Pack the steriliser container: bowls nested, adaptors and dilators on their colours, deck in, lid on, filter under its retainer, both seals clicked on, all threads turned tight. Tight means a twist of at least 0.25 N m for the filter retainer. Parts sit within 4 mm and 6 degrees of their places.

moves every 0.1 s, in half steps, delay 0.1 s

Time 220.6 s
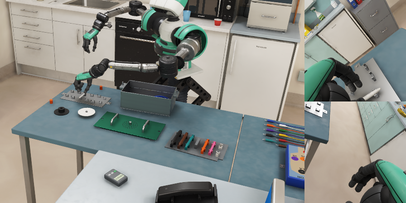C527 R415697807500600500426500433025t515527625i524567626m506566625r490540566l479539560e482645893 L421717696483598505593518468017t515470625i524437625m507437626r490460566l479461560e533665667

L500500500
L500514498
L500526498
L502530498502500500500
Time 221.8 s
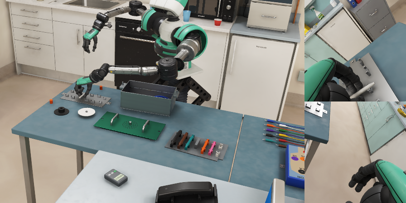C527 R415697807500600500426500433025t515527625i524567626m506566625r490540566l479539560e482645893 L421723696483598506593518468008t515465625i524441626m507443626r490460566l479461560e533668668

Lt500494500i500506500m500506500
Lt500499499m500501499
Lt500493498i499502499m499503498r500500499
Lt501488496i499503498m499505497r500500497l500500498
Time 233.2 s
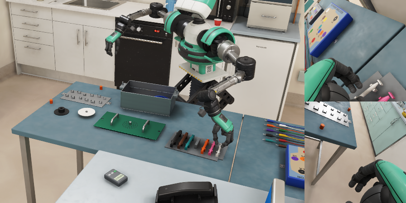C527 R452697799500600500426500433025t515527625i524567626m506566625r490540566l479539560e518645885 L589716579496600505413494549012t515467624i523439625m506440625r490460566l479461559e626655653

L491498503498538500500
L491500505496538499500
L491500505496538499500
L489500504498538500500
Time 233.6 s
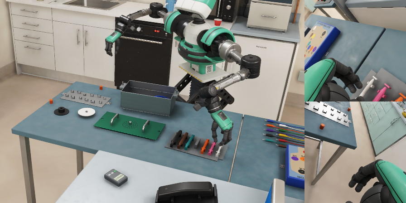C527 R452697799500600500426500432025t515527625i524567626m506566625r490540566l479539560e518645885 L587715580498600504430496572012t515467624i523439625m506440625r490460566l479461559e632653655

L491500503498538500500
L491500503498536502500
L491500505496536501500
L491500505496538499500
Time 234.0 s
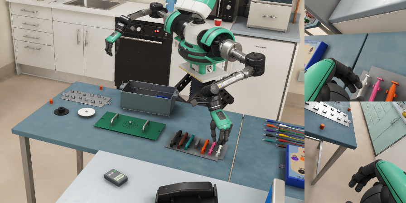C527 R452697799500600500426500432025t515527625i524567626m506566625r490540566l479539560e518645885 L585715581499600503453497588012t515467624i523439625m506440625r490460566l479461559e638651658

L491500503498538500500
L491500503498538500500
L489500504498538500500
L491498505498536500500
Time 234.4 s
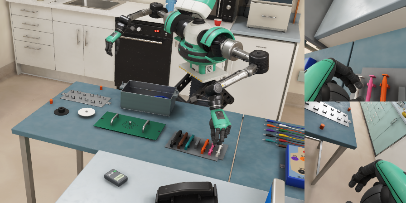C527 R452697799500600500426500432025t515527625i524567626m506566625r490540566l479539560e518645885 L583715581501600501480499598012t515467624i523439625m506440625r490460566l479461559e642648660

L491498505498536500500e519498511
L491500503496538499500e520500513
L489500504496538501500
L491500505498538502500
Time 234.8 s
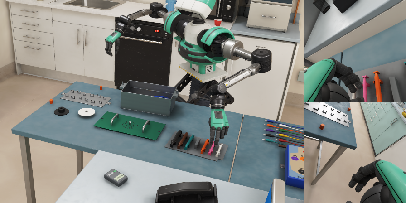C527 R452697799500600500426500433025t515527625i524567626m506566625r490540566l479539560e518645885 L581715582502600499507501600012t515467624i523439625m506440625r490460566l479461559e646648663

L491500505498538502500
L491500503498536500500
L491500505500536500500
L491500505500538502500
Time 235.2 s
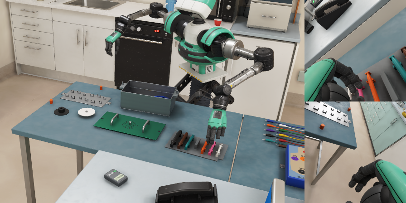C527 R452697799500600500426500432025t515527625i524567626m506566625r490540566l479539560e518645885 L579715583501600497534503594012t515467624i523439625m506440625r490460566l479461559e648647664

L491500505500538502500
L491500505500538502500
L491500505499538504500
L491500505499540504500
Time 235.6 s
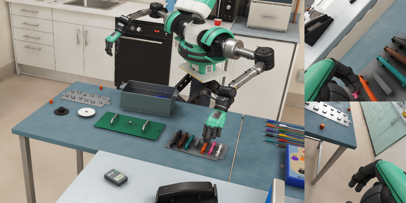C527 R452697799500600500426500433025t515527625i524567626m506566625r490540566l479539560e518645885 L577716584499600497559503581012t515467624i523439625m506440625r490460566l479461559e649647664

L491498505499540504500
L489498504499538504500
L489500504499538504500
L489500506500540502500
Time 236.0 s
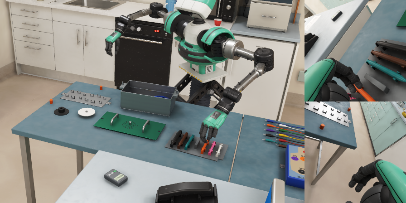C527 R452697799500600500426500432025t515527625i524567626m506566625r490540566l479539560e518645885 L575715585495600497579506562012t515467624i523439625m506440625r490460566l479461559e647649663

L489498504500540502500
L491498505499538504500
L491500505499538504500
L491500505499538504500
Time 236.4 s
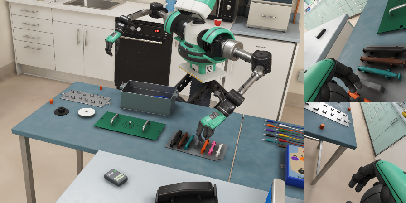C527 R452697799500600500426500432025t515527625i524567626m506566625r490540566l479539560e518645885 L573716586493600499593507537012t515467624i523439625m506440625r490460566l479461559e644651661

L489500504499538504500
L489498504498538502500
L491498503498538502500
L491500503499538504500
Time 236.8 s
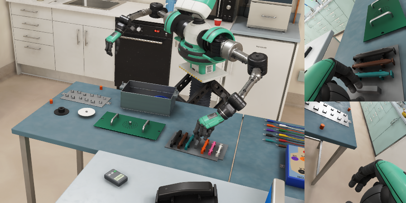C527 R452697799500600500426500433025t515527625i524567626m506566625r490540566l479539560e518645885 L571716587491600500599509510012t515467624i523439625m506440625r490460566l479461559e637653657

L491500505499538504500
L491500505500538502500
L491500505500536502500
L491500503500534502500
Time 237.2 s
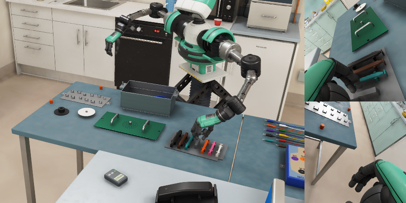C527 R452697799500600500426500433025t515527625i524567626m506566625r490540566l479539560e518645885 L569716588489599503598511482012t515467624i523439625m506440625r490460566l479461559e626655653

L493500503500528502500
L493500503500520500500
L498500502500512500500
L500498500500506500500
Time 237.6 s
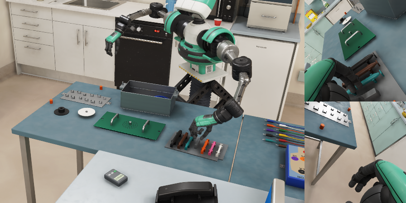C527 R452697799500600500426500433025t515527625i524567626m506566625r490540566l479539560e518645885 L567716588489599505593512464012t515467624i523439625m506440625r490460566l479461559e618657651

L500500500
hold
L500500500
L500506500t500506500i500494500m500494500
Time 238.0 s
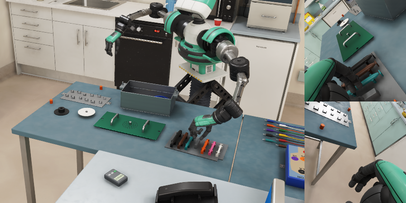C527 R452697799500600500426500433025t515527625i524567626m506566625r490540566l479539560e518645885 L567716588489599505592512463012t515467624i523439625m506440625r490460566l479461559e617657651

L500520500
L500530500498500498500
L500532500
L500522500
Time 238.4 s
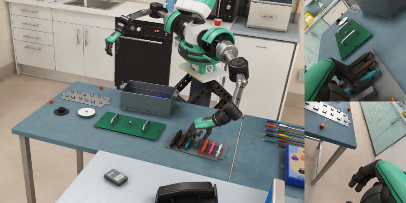C527 R452697799500600500426500433025t515527625i524567626m506566625r490540566l479539560e518645885 L567720588490599504592511463024t515473624i523434625m506434625r490460566l479461560e615659651

hold
hold
hold
L500500500t500496500i500505500m500505500
hold
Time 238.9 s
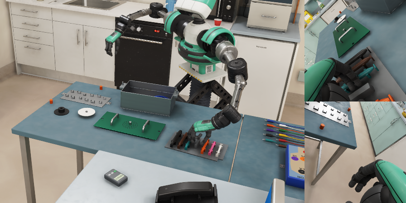C527 R452697799500600500426500433025t515527625i524567626m506566625r490540566l479539560e518645885 L567722588490599504592511463024t515473624i523434625m506434625r490460566l479461560e615659651

Lt500496500i500505500m500505500
L500498500t500497500i500505500m500505500
L502486502t500497500
L502474502t500497500
